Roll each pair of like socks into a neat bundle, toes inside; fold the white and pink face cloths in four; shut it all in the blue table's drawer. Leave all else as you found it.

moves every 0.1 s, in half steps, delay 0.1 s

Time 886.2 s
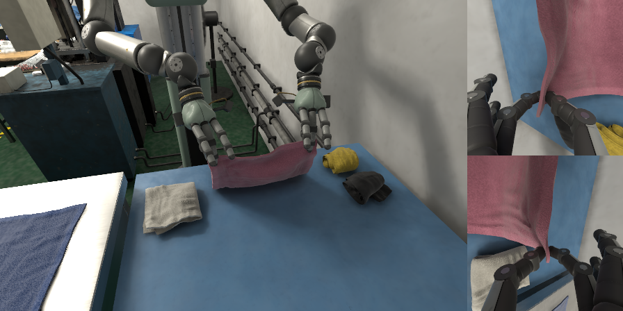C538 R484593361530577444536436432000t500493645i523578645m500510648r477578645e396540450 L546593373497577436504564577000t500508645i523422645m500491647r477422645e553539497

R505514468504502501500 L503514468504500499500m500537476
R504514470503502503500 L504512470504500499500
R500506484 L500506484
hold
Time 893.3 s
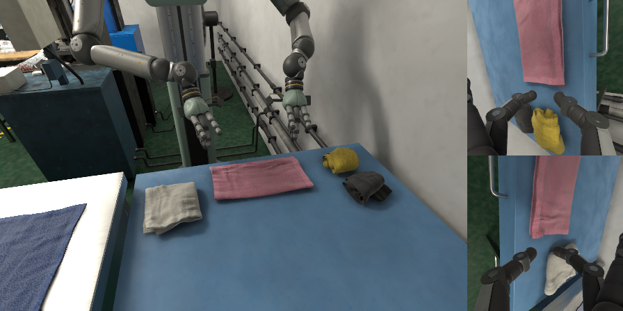C538 R474606406528576441532435432024t500478645i523602629m500520646r477603629e371553466 L547606415497575434504566575025t500522645i523397629m500480646r477397629e566539538

R495452496 L501452498
L500482500
R498498501 L498496501
hold
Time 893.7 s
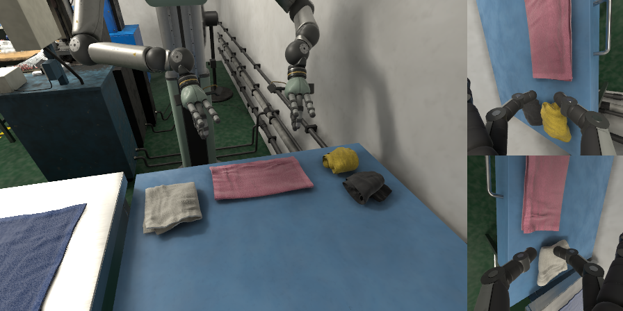C538 R474600405528576441532435431024t500478645i523602629m500520646r477603629e371553467 L547600415497576435504565576025t500522645i523397629m500480646r477397629e568537537

hold
Lt500507503i500504504m500493503r500504504
Lt500521505i500513510m500480504r500513510
Lt500543503i500522515m500460503r500518513
Lt500545499i500521513m500460500r500523513
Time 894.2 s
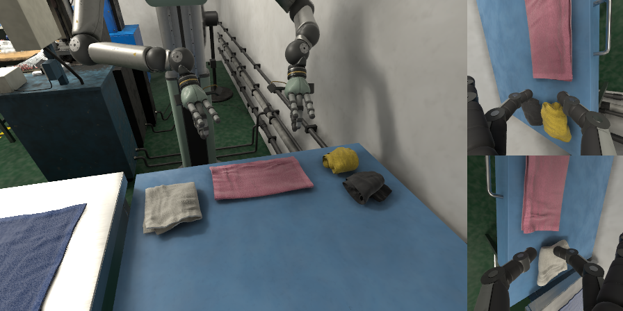C538 R474600405528576441532435431024t500478645i523602629m500520646r477603629e371553467 L547600415497576435504565576059t500538650i523408637m500462651r477407637e568537537

Lt500538495i500518509m500468497r500517509
Lt500521495m500480496r500512506
Lt500511496m500489497r500505502
Lr500503501
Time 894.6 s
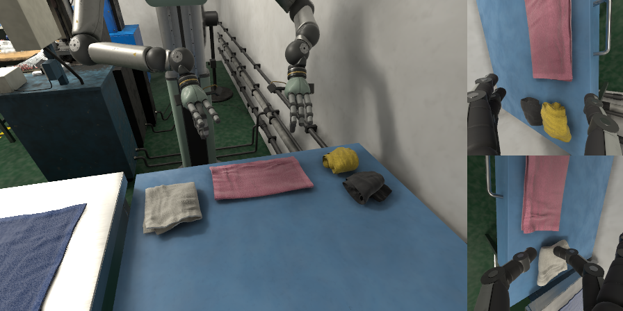C538 R474600405528576441532435431024t500478645i523602629m500520646r477603629e371553467 L547600415497576435504565576126t500573646i523425646m500428648r477425647e568537537

R498498501 Lt500501499i500503501m500499499r500503500
R496498499 L495498505498500499500t500496499i500506500m500504499r500506500
R492498498 L490500506t500493500i500509501m500508500r500508500
R485496494500502500500 L483502510494498498500t500490500i500510500m500510500r500510500
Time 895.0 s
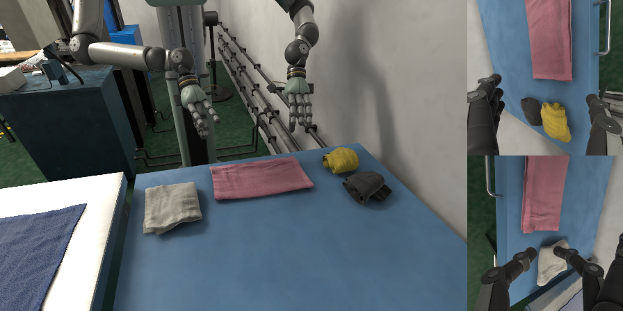C538 R473600405527576441532435431024t500478645i523602629m500520646r477603629e371553467 L546600416497575434504566575122t500571645i523431647m500431647r477431647e568537538

R478494490 L473502513492496500500t500490500i500510500m500510500r500510500
R471492484500502500500 L465506522490494499500t500492499i500510499m500511499r500511499
R468492481502504501500e488500505 L461506522486492498500t500493499i500510499m500510499r500511499
R465492478 L456506525486492498500t500494500i500511500m500510500r500511500
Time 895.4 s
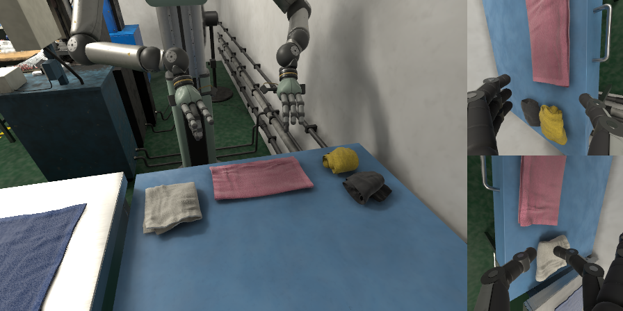C538 R468598401526576441531435430024t500478645i523602629m500520646r477603629e368553468 L540601419500570429501571570099t500561645i523444647m500445647r477445646e565539544

R459490474502504501500 L452508530484492500500t500494500i500511500m500510500r500510500
R455490473502504501500 L450510532482490499500t500493500i500512500m500511500r500511500
R454490471502504501500 L445510533482490499500t500491500i500512500m500512500r500512500
R454490471502504501500 L443510532482490497500t500490500i500512500m500512500r500512500
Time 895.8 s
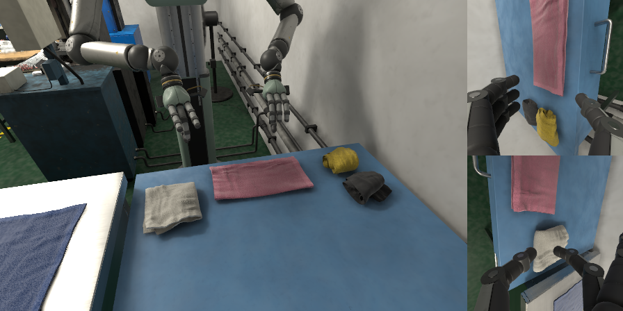C538 R459597395524577441529437428024t500478645i523602629m500520646r477603629e365554471 L529603425505561421497579561080t500554645i523457647m500457646r477457646e558545553

R454490471502504501500 L446510531482490497500t500490500i500512500m500512500r500512500
R455490473502504501500 L450510530482490499500t500490500i500505500m500510500r500505500
R457490474500504500500 L452510530482490499500t500490500i500505500m500505500r500505500
R465492478500504500500 L457508528484490498500t500491500i500504500m500503500r500504500
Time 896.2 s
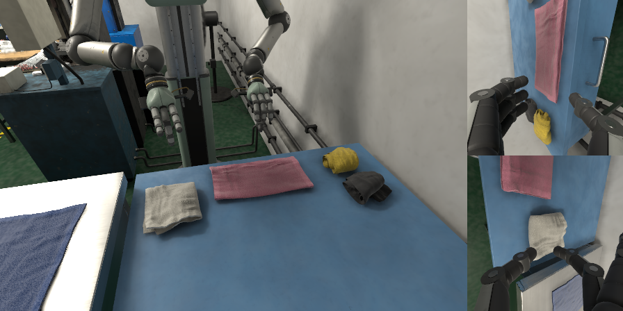C538 R450595389522578442527437427024t500478645i523602629m500520646r477603629e363555474 L519606431511550414494587550058t500543645i523467647m500468647r477467647e546552560

R468492479501504502500 L460506524486492498500t500490499m500502500
R474492482 L466506520488494499500t500498500i500501500r500501500
R477494485502502501500 L473506515490494499500t500491498i500506499m500506499r500506499
R484496491500502500500 L483502510t500498500i500501500m500501500r500501500
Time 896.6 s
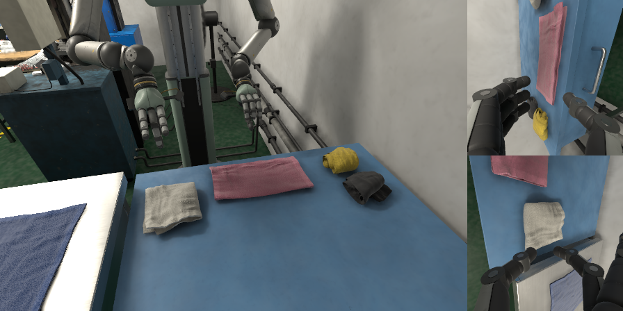C538 R444594385521579442526439426024t500478645i523602629m500520646r477603629e363556474 L512607436516542411492591542049t500536645i523470647m500471647r477470646e536556563

R491496495500502500500 L489500509496498499500t500495500
L495500505t500492499i500502500m500502500r500502500
R499498502 Lt500498500i500498500m500498500r500498500
hold
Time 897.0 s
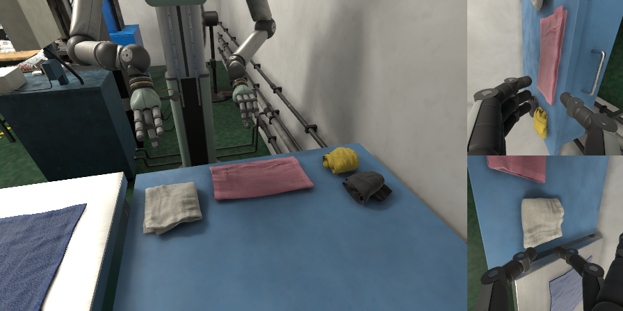C538 R443593384520579442526439425024t500478645i523602629m500520646r477603629e363556474 L510607436517541410493591540041t500530644i523472646m500472646r477472646e534557564

Li500498500m500498500r500498500
hold
L499502502
R499496502e499506496 L499506502e505508495
Re503516497 L499512502e505516495
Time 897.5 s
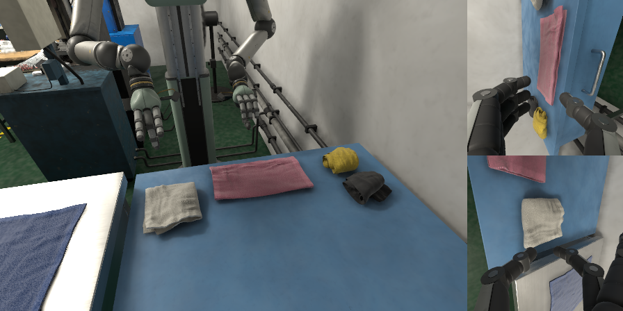C538 R443593384520579442526439425024t500478645i523602629m500520646r477603629e363556474 L510608436517541410492591540044t500531645i523470646m500470646r477470646e535557564

Re510526501 L499518502e502522499
Re518532503 L499524502e501526498
Re522538504 L499528502e501530498
Re528544505 L499532502e501536498
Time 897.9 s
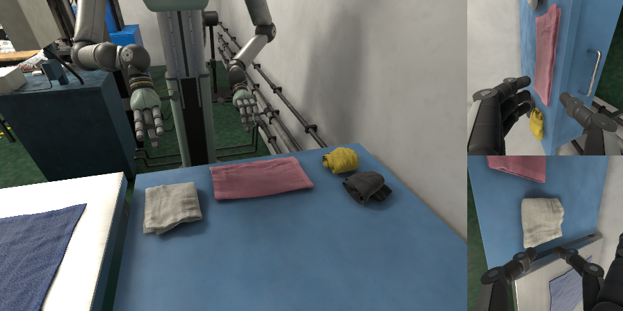C538 R443593384520579442526438425024t500478645i523602629m500520646r477603629e366563475 L510614436517541410492591540044t500531645i523470646m500470646r477470646e535563563

R498498501e534550505 L499536502e500540500
Re540552507 L499538502e500542500
Re548552507 L499540502e501542498
Re552552508 L499540502e501542498
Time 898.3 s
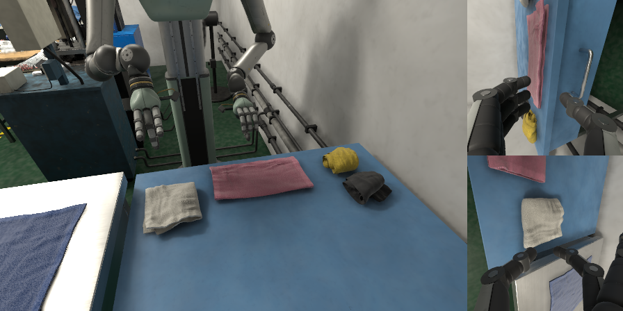C538 R443593384520579442526438425024t500478645i523602629m500520646r477603629e374574477 L510622436517541410492591540044t500531645i523470646m500470646r477470646e535572563

Re558552508 L499540502e501542498
R499498502e562548509 L499538502e501542498
Re564544507 L499536502e501540498
Re564540507 L499536502e498540499
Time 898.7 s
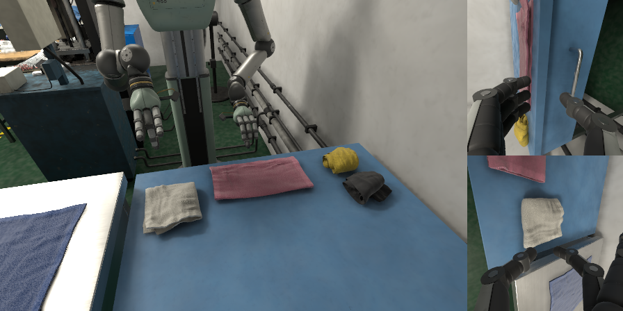C538 R443593384520579442526438426024t500478645i523602629m500520646r477603629e387585479 L510631436517541410492591540044t500531645i523470646m500470646r477470646e535580563

R498498501e557534505 L498532501e498536499
R498500501e545526502 L498528501e501530498
Re535520501 L499522502e501524498
R499498502e525514501 L499516502e501518498
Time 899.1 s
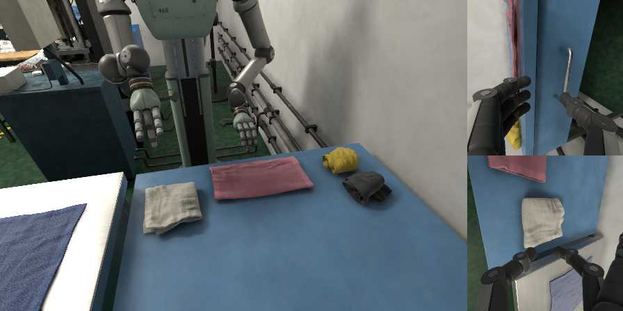C538 R443593384520579442526438426024t500478645i523602629m500520646r477603629e398591480 L510638436517541410492591540044t500531645i523470646m500470646r477470646e535587564

Re515508498 L498512501e499514498
hold
hold
R498500501 L500502500
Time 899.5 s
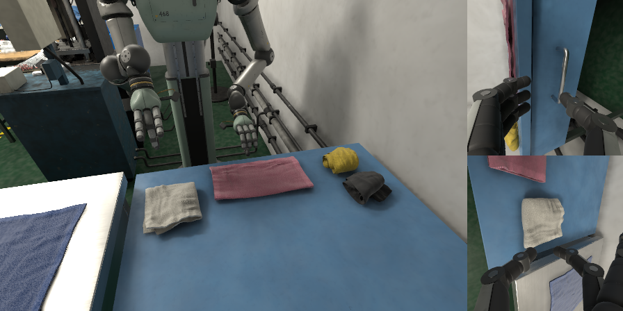C538 R443593384520579442526438426024t500478645i523602629m500520646r477603629e401592480 L510639436517541410492591540044t500531645i523470646m500470646r477470646e535589563

L501512498498500499500t500497500i500504500m500504500r500504500
L500520494496498499500i500502500m500502500r500502500
L500526492494498498500t500489498i500505499m500505499r500505499
L500528492494498500500t500499500i500502500m500502500r500501500
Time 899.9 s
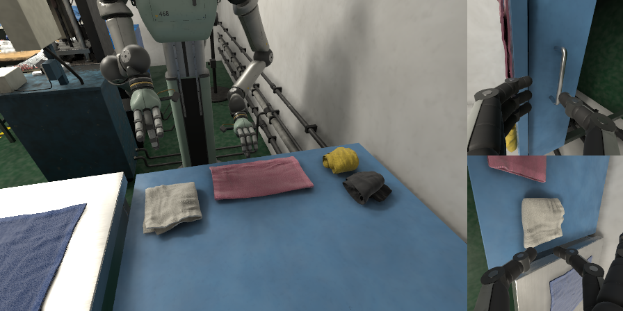C538 R443593384520579442526438426024t500478645i523602629m500520646r477603629e400592480 L510643435518538409493592538038t500528644i523473646m500473646r477473646e533590562

L500528492494500500500t500495499i500503500m500503500r500503500
L500526492494500498500t500502501i500500501m500500501r500500501
L500526492t500502501
L500524492496498499500m500499500
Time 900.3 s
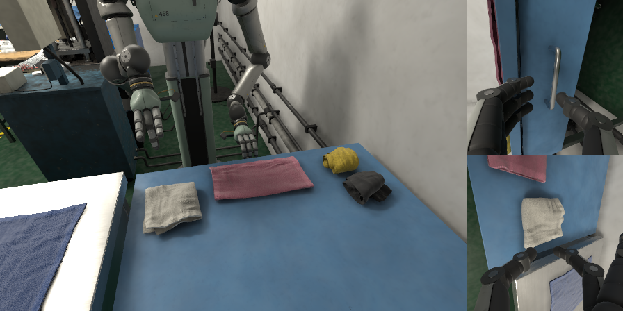C538 R443593384520579442526438426024t500478645i523602629m500520646r477603629e400592480 L511649433519535408493594534035t500526644i523474647m500474647r477474647e530592559

L501522488494498498500
L502520484494500498500
L503518480494500498500
L504516478494500498500
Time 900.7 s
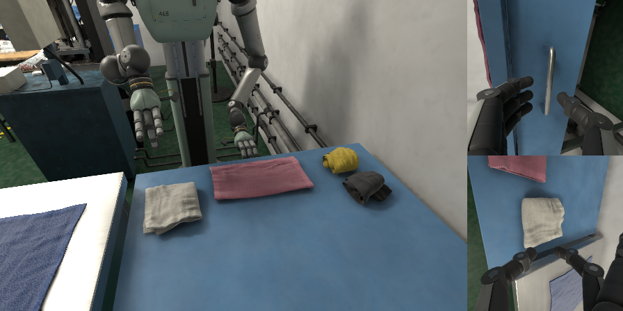C538 R443593384520579442526438426024t500478645i523602629m500520646r477603629e400592480 L511654429520531407494595530036t500527645i523474647m500474646r477474647e526594555

L504514476494500498500
L504514476
L504512476498500499500
L504508476
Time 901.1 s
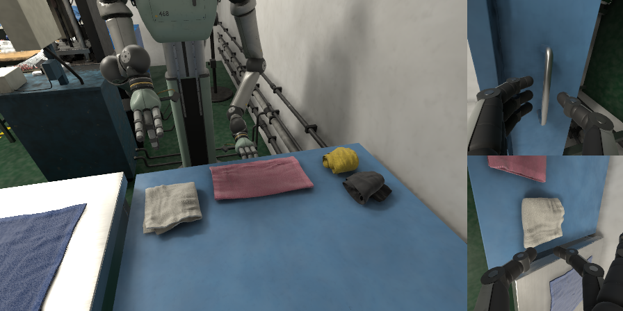C538 R443593384520579442526438426024t500478645i523602629m500520646r477603629e400592480 L513657424520528406495596527036t500527645i523474647m500474646r477474647e523596550

L505506474
L504506476
L502504486
hold
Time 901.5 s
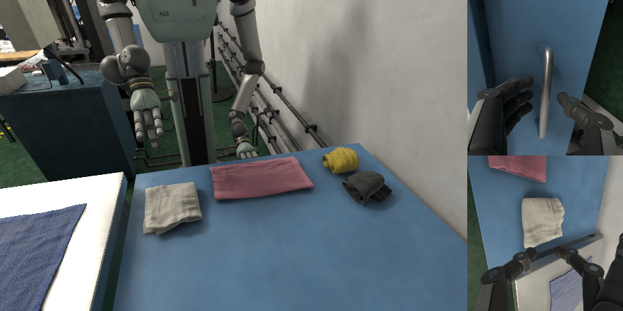C538 R443593384520579442526438426024t500478645i523602629m500520646r477603629e400592480 L514659419520527406494596527036t500527645i523474647m500474646r477474647e522597545

hold
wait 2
Lt500498500i500503500m500501500r500502500
Lt500495500i500506500m500505500r500506500
L499500502
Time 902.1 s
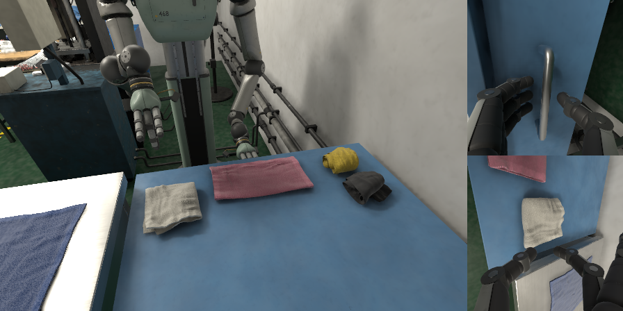C538 R443593384520579442526438426024t500478645i523602629m500520646r477603629e400592480 L513659419520528406494596527034t500526645i523476647m500475646r477475647e522597545

Lt500495500i500506500m500505500r500506500
Lt500495500i500506500m500505500r500506500
Lt500495500i500506500m500505500r500506500
Lt500495500i500506500m500505500r500506500
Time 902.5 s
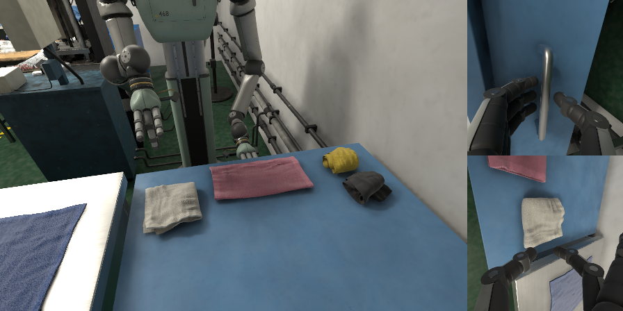C538 R443593384520579442526438426024t500478645i523602629m500520646r477603629e400592480 L514659419520528406494596527022t500520645i523483647m500481646r477483647e522597545

Lt500495500i500506500m500505500r500506500
Lt500495500i500506500m500505500r500506500
Lt500495500i500506499m500505500r500506499
Lt500495500i500506499m500505500r500506499
